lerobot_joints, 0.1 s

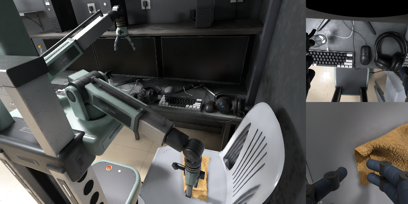R joints 102 73 90 1 -73 -98, -47 -648 720, 1 0 -100, 100 -7 1, 29, tips 0 -24 145, 12 22 146, -12 23 146. L joints -20 111 248 0 -111 110, 634 -44 1112, 0 0 -100, 0 -100 0, 126, tips 0 75 145, 12 -74 147, -12 -74 147. Torso joints 603. Camera -469 -697 1433, 77 34 -54, 34 -93 -9
{"right_j1.pos": 101.8, "right_j2.pos": 73.1, "right_j3.pos": 90.0, "right_j4.pos": 0.8, "right_j5.pos": -73.4, "right_j6.pos": -97.8, "right_grip.pos": 23, "right_thumb_x.pos": 0.0, "right_thumb_y.pos": -23.8, "right_thumb_z.pos": 145.3, "right_index_x.pos": 11.5, "right_index_y.pos": 22.3, "right_index_z.pos": 146.5, "right_middle_x.pos": -11.5, "right_middle_y.pos": 22.9, "right_middle_z.pos": 146.2, "left_j1.pos": -20.0, "left_j2.pos": 111.4, "left_j3.pos": 248.0, "left_j4.pos": 0.0, "left_j5.pos": -111.3, "left_j6.pos": 110.1, "left_grip.pos": 100, "left_thumb_x.pos": 0.0, "left_thumb_y.pos": 75.2, "left_thumb_z.pos": 145.4, "left_index_x.pos": 11.5, "left_index_y.pos": -74.1, "left_index_z.pos": 146.5, "left_middle_x.pos": -11.5, "left_middle_y.pos": -74.1, "left_middle_z.pos": 146.5, "t1.pos": 603.3}

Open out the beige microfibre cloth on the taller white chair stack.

{"right_j1.pos": 100.2, "right_j2.pos": 75.8, "right_j3.pos": 84.1, "right_j4.pos": 0.2, "right_j5.pos": -76.0, "right_j6.pos": -86.8, "right_grip.pos": 18, "right_thumb_x.pos": 0.0, "right_thumb_y.pos": -19.9, "right_thumb_z.pos": 145.2, "right_index_x.pos": 11.5, "right_index_y.pos": 17.6, "right_index_z.pos": 146.4, "right_middle_x.pos": -11.5, "right_middle_y.pos": 18.9, "right_middle_z.pos": 146.2, "left_j1.pos": -20.0, "left_j2.pos": 111.4, "left_j3.pos": 248.0, "left_j4.pos": 0.0, "left_j5.pos": -111.3, "left_j6.pos": 110.1, "left_grip.pos": 100, "left_thumb_x.pos": 0.0, "left_thumb_y.pos": 75.2, "left_thumb_z.pos": 145.4, "left_index_x.pos": 11.5, "left_index_y.pos": -74.1, "left_index_z.pos": 146.5, "left_middle_x.pos": -11.5, "left_middle_y.pos": -74.1, "left_middle_z.pos": 146.5, "t1.pos": 603.2}
